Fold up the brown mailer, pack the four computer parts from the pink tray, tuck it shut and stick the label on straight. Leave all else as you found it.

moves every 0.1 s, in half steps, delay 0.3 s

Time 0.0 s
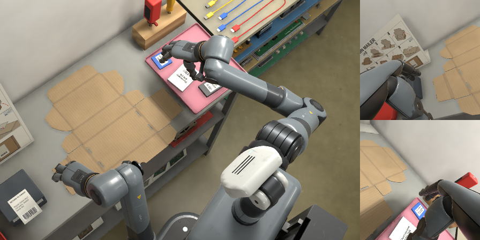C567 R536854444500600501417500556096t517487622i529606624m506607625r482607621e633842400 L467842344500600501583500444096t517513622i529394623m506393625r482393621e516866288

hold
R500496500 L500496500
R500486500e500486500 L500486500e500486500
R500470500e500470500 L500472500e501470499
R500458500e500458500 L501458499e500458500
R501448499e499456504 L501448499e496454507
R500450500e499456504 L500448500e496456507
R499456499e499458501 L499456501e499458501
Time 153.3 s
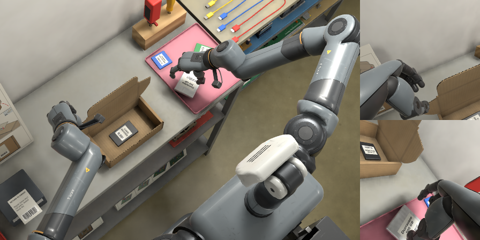C567 R544869443500600500407500536049t517503622i528592625m506544575r487540567e633763420 L461835388526594522565500424029t516476623i526430625m506430624r487459567e450786268

R512512511500520500500
R508508507502514501500t500499500
hold
R500500500500500500500
R500500500
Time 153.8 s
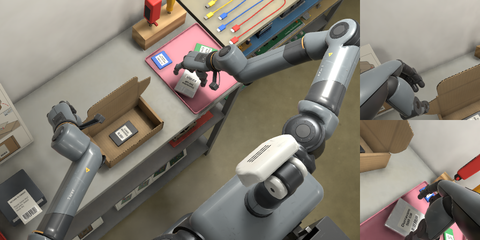C567 R548872446500600500415500553055t517498624i528595625m506544575r487540567e636767420 L461835388526594522565500424029t516476623i526430625m506430624r487459567e450786268

R500504500
R500526500
R500550500
R500550500
R500532500
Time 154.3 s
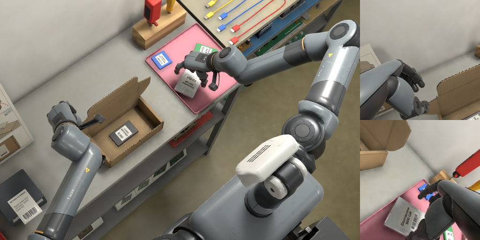C567 R548873446500600500416500554056t517497624i528595625m506544575r487540567e636768420 L461835388526594522565500424029t516476623i526430625m506430624r487459567e450786268

R500514500
R501506498
hold
hold
Rt500502500i500496500
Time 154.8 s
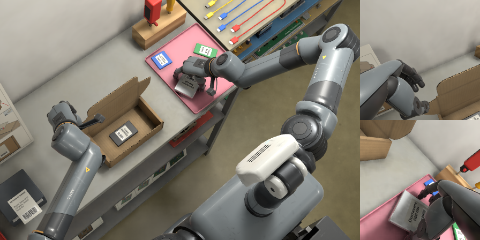C567 R548882446499600500416499554055t517497624i528595625m506544575r487540567e634775421 L461835388526594522565500424029t516476623i526430625m506430624r487459567e450786268

Rt500505500i499494499
R501504498
Rt500506499i499492495
Rt501506497i500493494
Rt501508495i500495493
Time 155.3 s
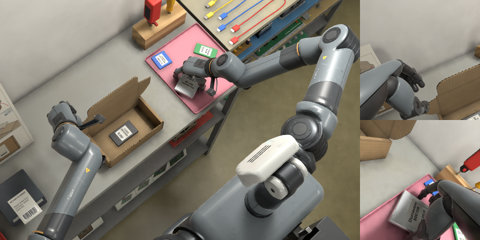C567 R548882446499600500416499554054t516498623i528593624m506544575r487540567e634775421 L461835388526594523565500424029t516476623i526430625m506430624r487459567e450786268

Rt500507495i500500501
Rt500507502i500494502m500500499r500500499
Rt500511504i499485501m500500497r500500497
Rt501517503i498479497
Rt501518501m500500497r500500497
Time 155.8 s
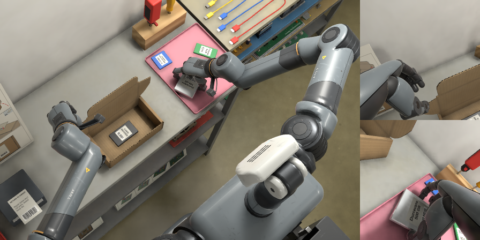C567 R548883446500600500416500554044t517506618i528588619m506544575r487540567e634775422 L461835388526594522565500424029t516476623i526430625m506430624r487459567e450786268

Rt502519498i499482496m500500497r500500497
R503506500m500500497r500500497
Rm500500497r500500497
R503506500
Rt503519499m500500497r500500497
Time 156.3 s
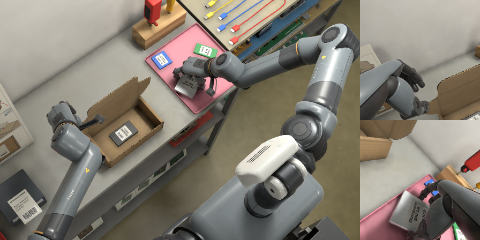C567 R548882446500600500416500554043t516505622i527585620m506544570r487540562e634775422 L461835388526594523565500424029t516476623i526430625m506430624r487459567e450786268

R502508501
hold
Rm500500497r500501498
hold
hold
R503496500t503520499m500501499r500502499
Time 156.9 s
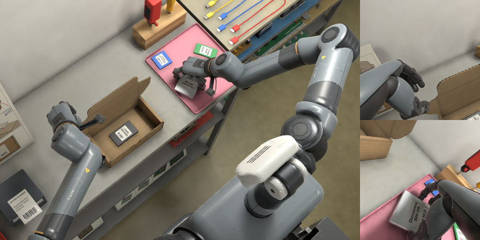C567 R548882446500600500416500554043t516505621i527584619m506544566r487540558e633775422 L461835388526594523565500424029t516476623i526430625m506430624r487459567e450786268

R503484500
R498468499502496501500
R497456492502488501500
R490442484502476501500
R486436480500468500500e495442493
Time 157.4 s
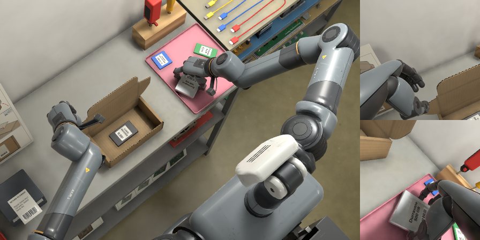C567 R548881446500600500416500554043t516505621i527584619m506545563r486543556e634774421 L461836389526594522565500424029t516476623i526430625m506430624r487459567e450786268

R483446477498464499500
R483462477500462500500
R484480478500462500500
R486488480498462499500
R486494480498462499500
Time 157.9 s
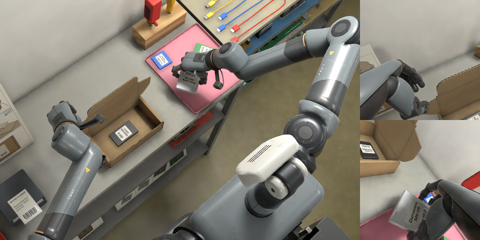C567 R545867442500600501406500534043t516505621i527584619m506545563r486543556e635762420 L461835388526594523565500424029t516476623i526430625m506430624r487459567e450786268

R486496480500462500500
R486496477500462500500
R484496476500462500500e469496508
R483496477500462500500e474506509
R483498477498462499500e475510510
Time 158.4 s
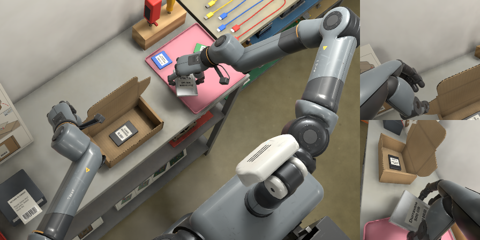C567 R541864436500600501400500498043t516505621i527584619m506545563r486543556e627755421 L461835388526594522565500424029t516476623i526430625m506430624r487459567e450786268

R473496471498466499500e474512512
R461498460498472499500e468516512
R440498447499480502500e460518513
R424500438499488502500e448520513
R418500433500490500500t504520499e434512511
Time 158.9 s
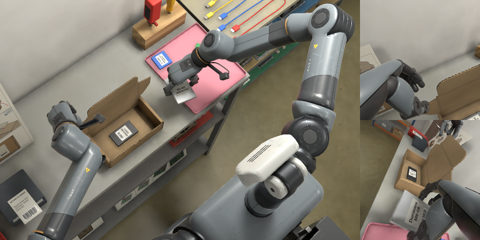C567 R537863430500600501406500467043t516505621i527584619m506545563r486543556e620756424 L461835388526594522565500424029t516476623i526430625m506430624r487459567e450786268

R416498435500490500500e422506507
R416498435500490500500e419502501
R418498433500490500500
R418502436502490501500
R423510443500490503500
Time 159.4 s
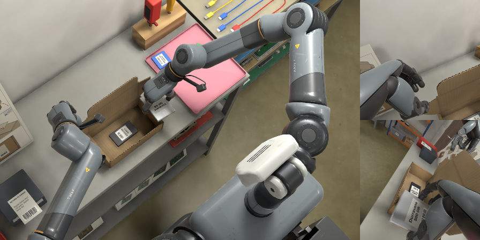C567 R516863413500600500413500451044t517504621i527584619m506545563r486543556e603759426 L461835388526594522565500424029t516476623i526430625m506430624r487459567e450786268

R441532461
R462554483
R483564498
R495560503500500500500
R499546504
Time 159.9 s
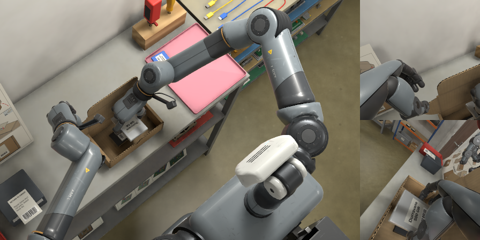C567 R496867398500600500417500444044t517504621i527584619m506545563r486543556e582764424 L461835388526594523565500424029t516476623i526430625m506430624r487459567e450786268

R496530505
R497514503
hold
hold
hold
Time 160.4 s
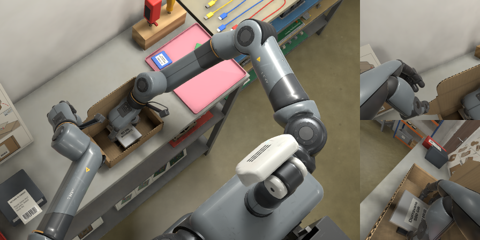C567 R493880398500600500417500444044t517504621i527584619m506545563r486543556e577776424 L461835389526594522565500424029t516476623i526430625m506430624r487459567e450786268

R502500501t502515500i499487498
Rt501505500i500496500
R500498500t500500501i500500501
R500492500t500499502i500501502
R501472498i500501504
R501456498t500499501i500502504
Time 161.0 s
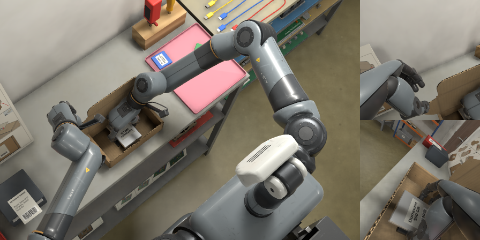C567 R493881398500600500417500444044t517504621i527585619m506545563r486543556e577776424 L461835388526594522565500424029t516476623i526430625m506430624r487459567e450786268

R500466500t500496501i500505504m500499502r500499502
Rt500497500i500505502m500500506r500498506
Ri500504501m500500507r500497507
R500500500m500500506r500498506
R503492500t500497500i500503500m500500505r500500505
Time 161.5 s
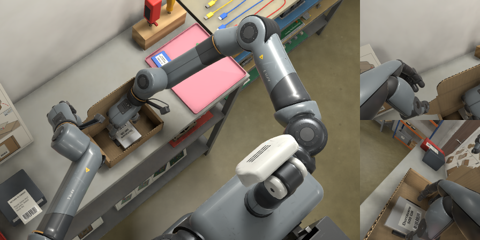C567 R493874398500600500417500444049t517501623i527589624m506545564r486543556e578770424 L461835388526594523565500424029t516476623i526430625m506430624r487459567e450786268

R517458502t500493501i500507500m500499504
R537428506m500500503
R561438527500504500500m500500502r500500501
R578468547500508500500
R586490562500510500500
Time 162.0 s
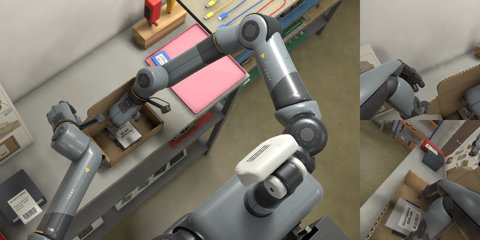C567 R494871398500600500417500444057t516496624i528596625m506544573r487540566e580767424 L461836389526594522565500424029t516476623i526430625m506430624r487459567e450786268

R587498568498512499500
R586502565498512499500
R585500564498510499500
R585500564500510500500e587512491
R582500567500512500500e588520487
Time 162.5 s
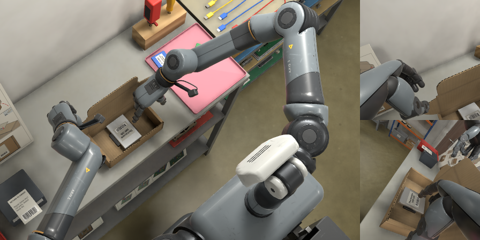C567 R514862411499600500413500451062t517493623i528600625m506544575r487540566e602758426 L461835389526594522565500424029t516476623i526430625m506430624r487459567e450786268

R576504572498520499500e573516484
R562504575498526499500e557510484
R549504578501532498500e544512486
R544506581501538498500
R542506582500540500500
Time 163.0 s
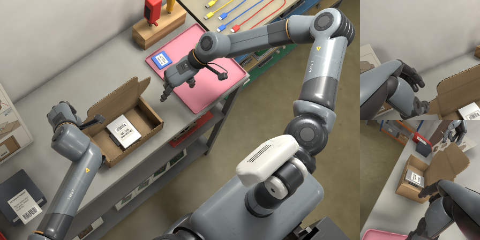C567 R536862429499600500407499462062t517493623i528600625m506544575r487540566e625761423 L462835388526594522565500424029t516476623i526430625m506430624r487459567e450786268

R542506582500538500500
R542506582500538500500
R541506584500540500500
R541508584501540498500
R541514581501538498500
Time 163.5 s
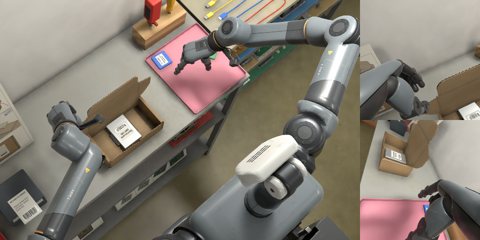C567 R549863451500600500400500495062t517493623i528600625m506544575r487540566e634764420 L461835388526594523565500424029t516476623i526430625m506430624r487459567e450786268

R541520581503538500500
R539522577502536501500
R524514548502524501500
R508504515
hold
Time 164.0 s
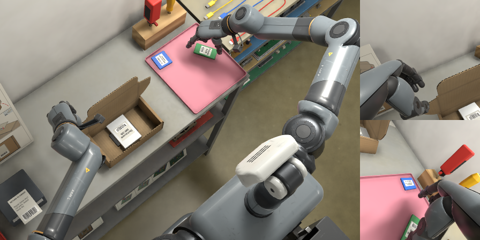C567 R559866471500600500404500528062t517493623i528600625m506544575r487540566e635766420 L461835388526594523565500424029t516476623i526430625m506430624r487459567e450786268

hold
hold
R500532500
R500562500498502499500
R498562499
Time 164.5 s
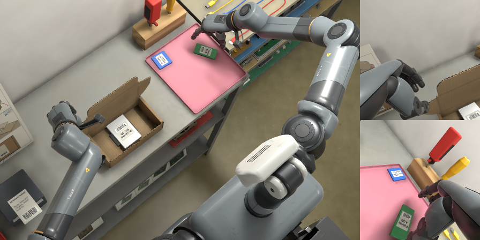C567 R563868480499600500409499541062t517493623i528600625m506544575r487540566e635768420 L461835388526594522565500424029t516476623i526430625m506430624r487459567e450786268

R498542499
R500530497
R501520498
R500510500
R500504500
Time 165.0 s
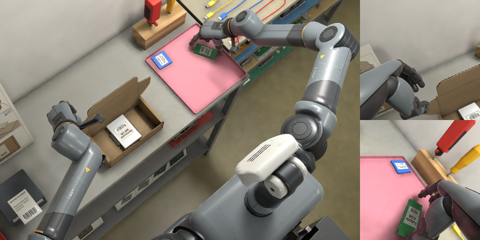C567 R563880480500600499409500542062t517493623i528600625m506544575r487540566e633776422 L461835389526594522565500424029t516476623i526430625m506430624r487459567e450786268

hold
hold
Rt500506500i499496500
hold
hold
Rt500505500i499495500
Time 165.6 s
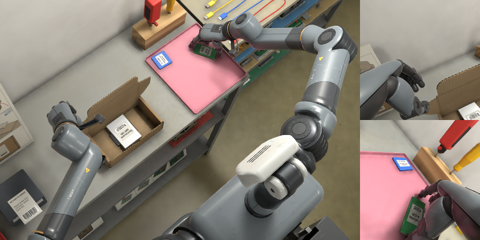C567 R563882480500600500409500542063t517493623i528600625m506544575r487540566e632778422 L461835388526594523565500424029t516476623i526430625m506430624r487459567e450786268

Rt500506499i499494500
Rt500506498
Rt500507495i499494500
Rt501508497i500495501
Rt501510502i499487501m500500498r500500498
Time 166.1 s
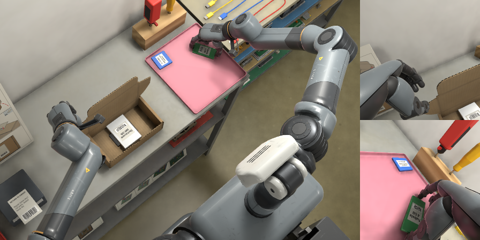C567 R563882480500600500409500542052t517501623i528595625m506544575r487540566e632778422 L461835388526594523565500424029t516476623i526430625m506430624r487459567e450786268

Rt501516503i498478501m500500497r500500497
Rt501519502i498475500
R501504498501500498500t501520499m500500497r500500497
R503506500t502521498m500500497r500500497
Rm500500497
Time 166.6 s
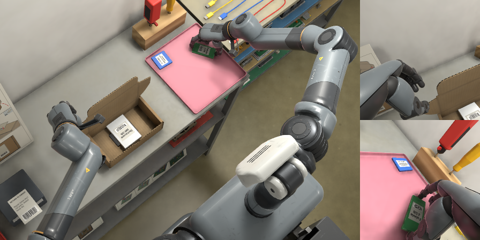C567 R563882480499600500409500542048t516504623i528594625m506544573r487540564e633778422 L461835388526594523565500424029t516476623i526430625m506430624r487459567e450786268

R503506500m500500497r500500497
hold
Rt503519498m500500497r500501497
hold
Rm500500497r500501498
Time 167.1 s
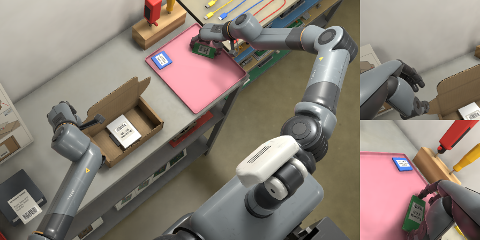C567 R563882480500600500409500542047t515505623i528595625m506544568r487540560e633778422 L461835388526594523565500424029t516476623i526430625m506430624r487459567e450786268

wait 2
R500496500t504519498m500501499r500501499
R501484498
R497472495500498500500
R493464486500494500500
R485454471500486500500
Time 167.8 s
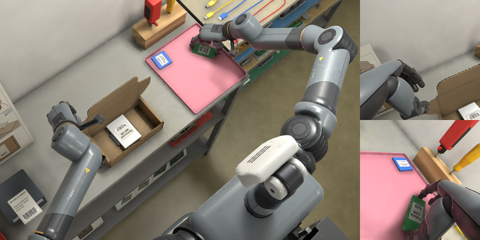C567 R563882479500600500409500542047t516505623i528595624m506544564r487542557e633778422 L461835388526594523565500424029t516476623i526430625m506430624r487459567e450786268

R479450457500480500500
R476450452500476500500
R473454449497474500500
R469466441497470500500
R466480436498466499500
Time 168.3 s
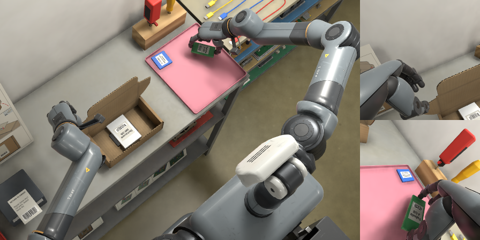C567 R560872474500600501406500533048t517505623i528595624m506545564r486543556e635770421 L461835388526594522565500424029t516476623i526430625m506430624r487459567e450786268

R463490430500464500500
R461494429500464500500
R461498426497464500500
R461498426497462500500
R461496426500462500500
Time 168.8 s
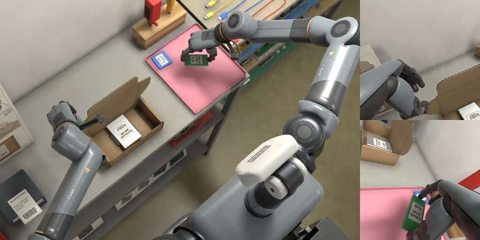C567 R551864457500600501400500505048t517505623i528595624m506545564r486543556e635764420 L461835388526594522565500424029t516476623i526430625m506430624r487459567e450786268

R461496426500462500500e468494512
R457496428500464500500
R453496429500468500500
R440498432498478499500
R428500434497486500500
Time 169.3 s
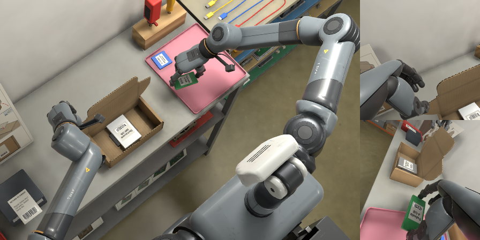C567 R542863440500600501403500474048t517505623i528595624m506545564r486543556e629764422 L461835388526594522565500424029t516476623i526430625m506430624r487459567e450786268

R421500436499490502500
R419498437500492500500
R421498436500492500500
R421500436502490501500
R421500436502490501500
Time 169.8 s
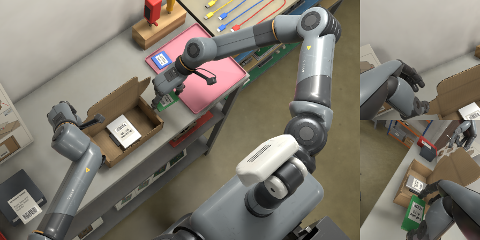C567 R524863419500600500412500452048t517505623i528595624m506545564r486543556e614764426 L461835388526594522565500424029t516476623i526430625m506430624r487459567e450786268

R422502440500492500500
R430518452500494500500
R443538468
R465552485500498503500
R486556498
